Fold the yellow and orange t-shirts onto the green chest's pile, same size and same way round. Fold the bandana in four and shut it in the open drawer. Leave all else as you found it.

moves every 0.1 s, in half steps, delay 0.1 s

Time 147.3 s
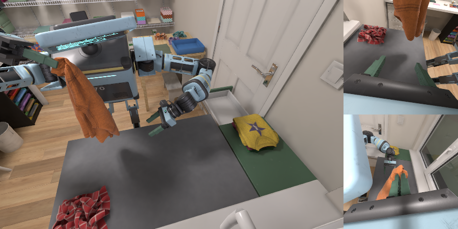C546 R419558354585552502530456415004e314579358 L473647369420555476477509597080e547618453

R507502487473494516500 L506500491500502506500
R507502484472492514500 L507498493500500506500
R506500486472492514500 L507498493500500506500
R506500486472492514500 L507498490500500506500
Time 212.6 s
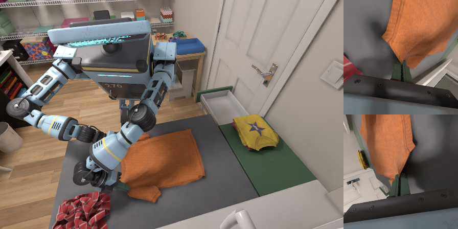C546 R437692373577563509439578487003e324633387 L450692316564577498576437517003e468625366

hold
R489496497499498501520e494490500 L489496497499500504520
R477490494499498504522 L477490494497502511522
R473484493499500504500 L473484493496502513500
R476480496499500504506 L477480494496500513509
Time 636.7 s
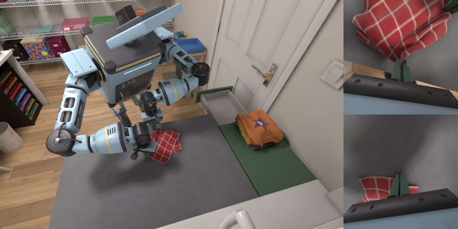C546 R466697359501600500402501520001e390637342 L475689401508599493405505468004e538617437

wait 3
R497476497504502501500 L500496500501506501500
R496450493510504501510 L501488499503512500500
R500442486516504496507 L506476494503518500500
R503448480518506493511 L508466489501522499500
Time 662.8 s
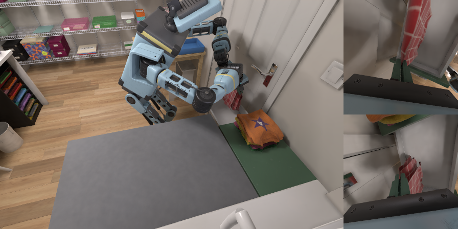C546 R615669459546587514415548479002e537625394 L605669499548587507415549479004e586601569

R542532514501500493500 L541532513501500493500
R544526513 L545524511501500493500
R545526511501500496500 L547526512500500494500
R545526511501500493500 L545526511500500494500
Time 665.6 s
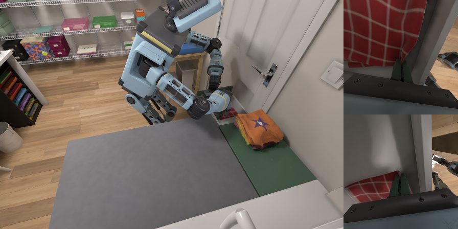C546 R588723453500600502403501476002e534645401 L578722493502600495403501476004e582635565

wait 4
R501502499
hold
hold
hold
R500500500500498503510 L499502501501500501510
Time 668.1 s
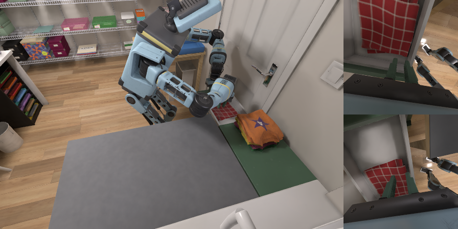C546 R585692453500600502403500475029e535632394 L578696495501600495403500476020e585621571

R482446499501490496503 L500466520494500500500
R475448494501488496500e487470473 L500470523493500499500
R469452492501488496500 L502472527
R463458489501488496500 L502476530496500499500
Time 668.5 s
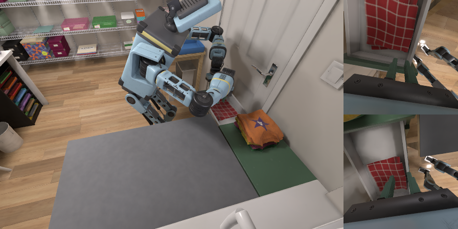C546 R579679452503600503406504467032e532625388 L578688501502600491403500476020e584616580

R459462487501488496505 L500480531496500499500
R458462486501490496500 L502484533496500499500
R455466486501490496500 L502486535494500500500e486486545
R455468486501490496500 L503488537494500500500
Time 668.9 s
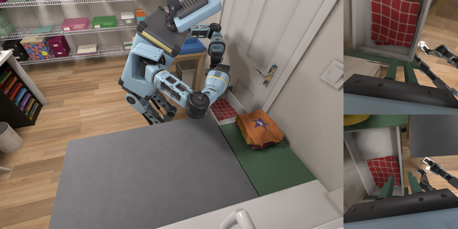C546 R571672449506600504408507461037e528622382 L578684507503599488403500476020e583615587

R458472486501490496500 L502490535496500499500
R472484492 L500496523
R489494497501498501503
R500500500
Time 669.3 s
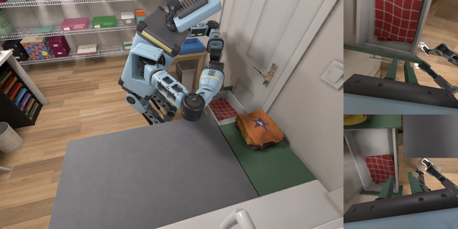C546 R564667447508600506411510456037e522620377 L578683513504599485403500476020e580613596

hold
hold
hold
hold
R494498480499498501503 L500506523492496497497
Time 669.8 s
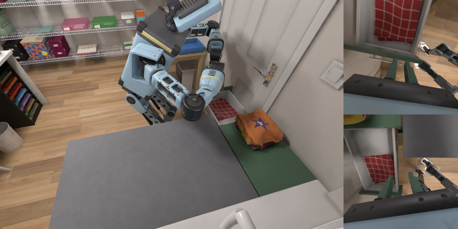C546 R564667447507600506411509456040e522620377 L578683513504599486403500476020e580613596

R486496460496494504505 L497510545482492496493
R480494452494492506500 L495514554477488494500
R480494452496492507503 L499516550476488493497
R481496451496494507500 L503522540476488493500
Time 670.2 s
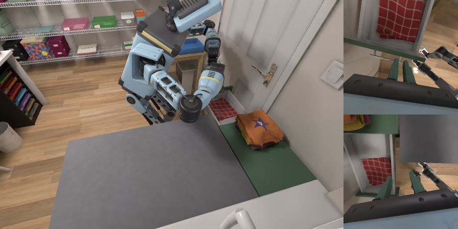C546 R561666439504600504413505452048e516619372 L578685522508596474405500470009e569616613

R483498449496494507503 L506524531477490492500
R481500451497492506500 L509524523477490492500
R480502449496492504503e460490478 L511526514477488492500
R480502449496492504500e460488478 L513532510477488492500
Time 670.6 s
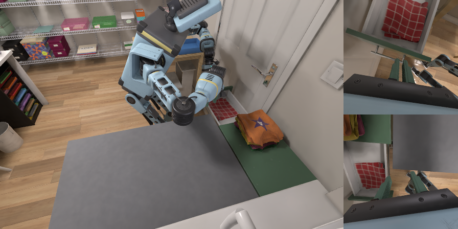C546 R557666428499600502415500447054e508617367 L579690528517590459407500462009e558620624

R481502448497492503503 L514536508479488490491
R481504448499492504500 L513540507479490490500
R481504448497492503504 L511540506477490489500
R481506448497490503500 L508546500479490490500
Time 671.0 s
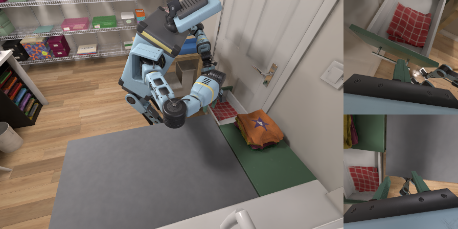C546 R553666418497600500418498443057e501616364 L582697530526582448410500456000e553623628

R481504448497490503500 L508548494480490489500
R483504449497490503500 L511548480483492492500e499544487
R486504458499492501500 L513542470487494493500
R491502475 L510526479491496494500
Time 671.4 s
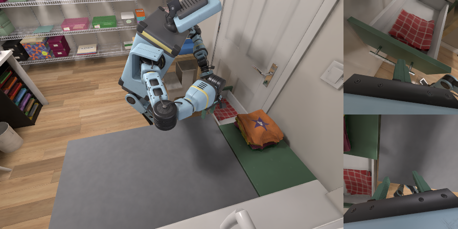C546 R549667407495600498422495437061e491615360 L584707528535571439414500450000e550631627

R497500492500498500503 L503510494
hold
hold
hold
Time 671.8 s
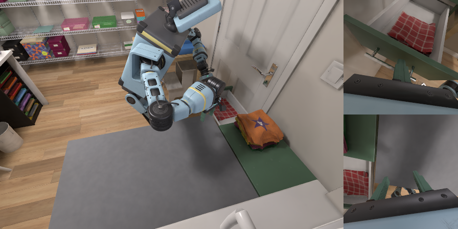C546 R548668404495600498424495435064e488615360 L585711525538568437414500448000e550636626

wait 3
L501498499
hold
R499500501
hold
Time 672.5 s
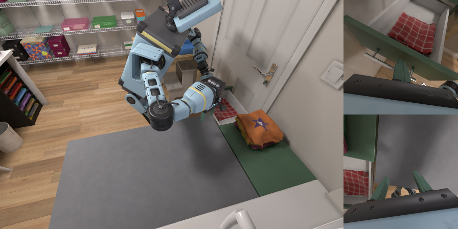C546 R548668404495600498424495435064e489615360 L585711525538568437415500448000e551636626

hold
L503504492
L504506482
L506506480
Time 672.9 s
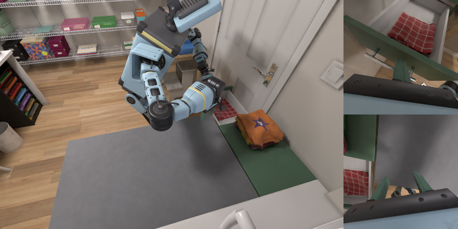C546 R548668404495600498424495435064e489615360 L585711525538568437414500448000e551636625

L506502483
L504500484
L504500484
R501500499 L504500482
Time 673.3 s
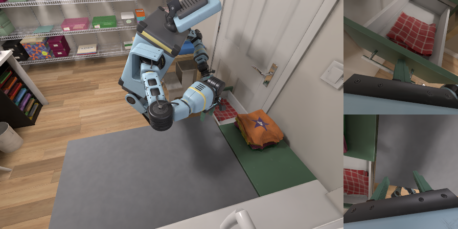C546 R548668404495600498424495435064e489615360 L586711521538568437415500448000e553638622

L504500482
L506500480
L506500477
L507500473
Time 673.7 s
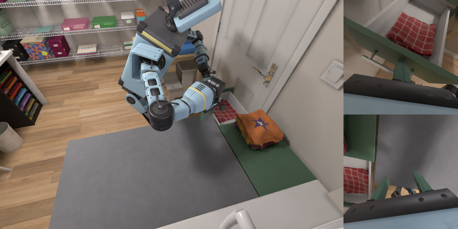C546 R548668404495600498424495435064e489615360 L587711517538568437415500448000e556640619

L508500469
L508500463500502500500
L510500459
L510500456500500500500
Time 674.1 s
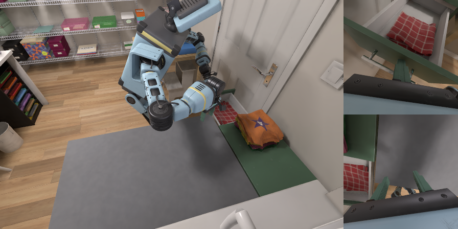C546 R548668404495600498424495435064e489615360 L588711512538568437414500448000e558642615

L510500453e527512459
L510500450
L511500449
L511500446
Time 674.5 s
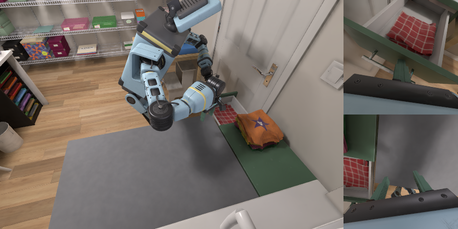C546 R548668404495600498424495435064e489615360 L591711503538568438415500448000e563645607

L512502445
L511502443
L511500446
L511500446
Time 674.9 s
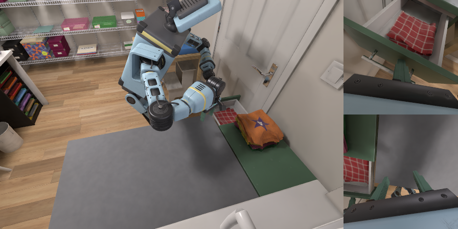C546 R548668404495600498424495435064e489615360 L594712491538568438415500448000e568648598

L511500446
L511500446e520502446
L511500446
L511500443500502500500
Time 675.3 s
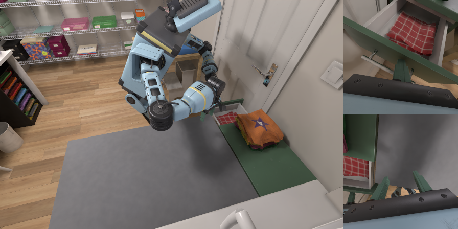C546 R548667404495600498424495435064e489615360 L596712480538568438415500448000e571650587

L511500443
L511500446
L510500448
L511500446
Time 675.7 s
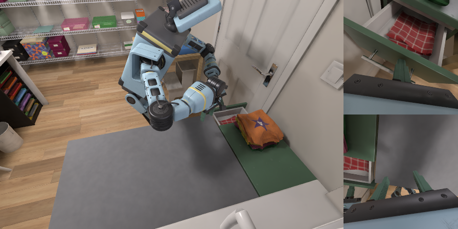C546 R548668404495600498424495435064e489615360 L600712468538569438414500448000e574651574

L510500445
L511500446
L510500448e504496448
L510500450e503494449
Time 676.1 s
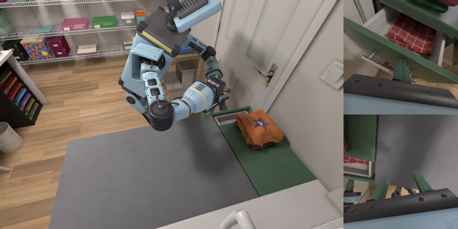C546 R548668404495600498424495435064e489615360 L602712457538569438414500448000e575651562

L508500455e500496452
L508500458e498498456
L507500462e497498460
L505500466e497498466
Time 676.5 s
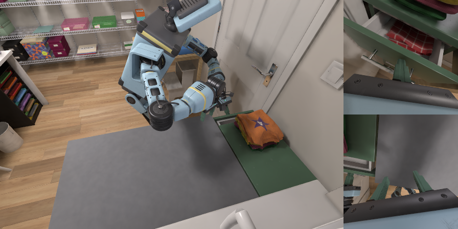C546 R548668404495600498424495435064e489615360 L604712448538569438414500448000e575650555

L505500469e497498469
L504500473e497498472
L504500476
L503500480
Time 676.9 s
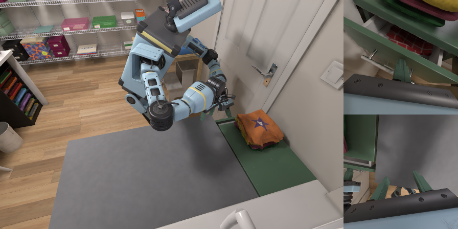C546 R548667404495600498424495435064e489615360 L606712442538569438414500448000e575649547

L501500484
hold
L499500496
hold
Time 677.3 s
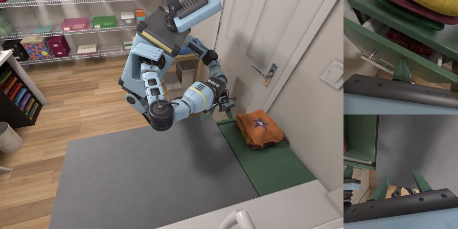C546 R548668404495600498424495435064e489615360 L607712439538569438414500448000e574649545

hold
L497500494
L499500490499500499500
L500498486
L499498484
L499498484
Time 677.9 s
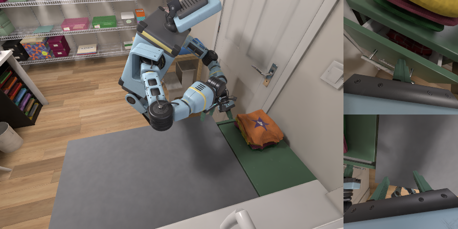C546 R548668404495600498424495435064e489615360 L607712438538568438415500448000e574649544

L500498486
L500498486
L500498486
L500498486
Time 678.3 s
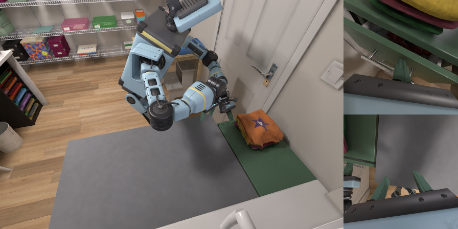C546 R548668404495600498424495435064e489615360 L607712435538568438415501448000e573649540

L500498486
L500498486
L501498484
L501498484
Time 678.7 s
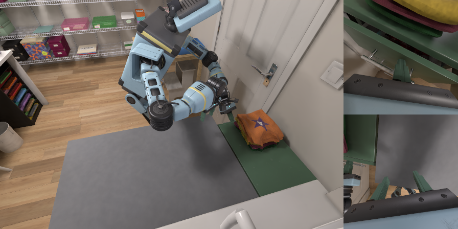C546 R548668404495600498424495435064e489615360 L608712433538568438415500448000e572648537

L500498486
L500498486
L500498486
L503500489
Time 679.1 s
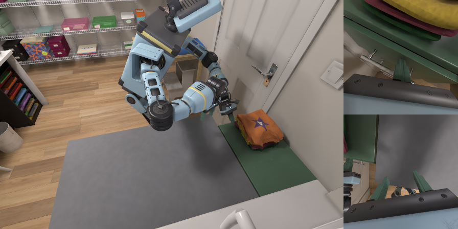C546 R548668404495600498424495435064e488615360 L608711430538568437414500448000e571648534

L506502491
L504500490
L503500489
L503500489
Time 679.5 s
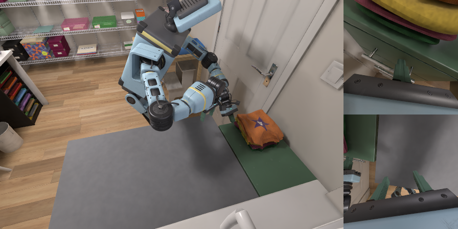C546 R548668404495600498424495435064e489615360 L609712427538568437414500448000e570648532

L503500489
L504500487
L506500483
L501500499
